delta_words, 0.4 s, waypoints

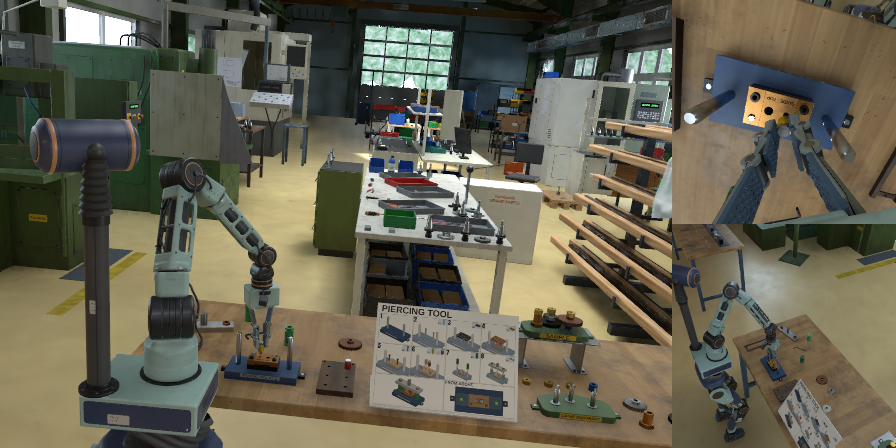R -171 797 1714, 3 100 3, -90 4 -43, 15. Base. Camera 906, 2 23 97, 100 -8 0

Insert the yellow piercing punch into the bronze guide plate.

R down 2 tipaway 0 close 8 B500500500
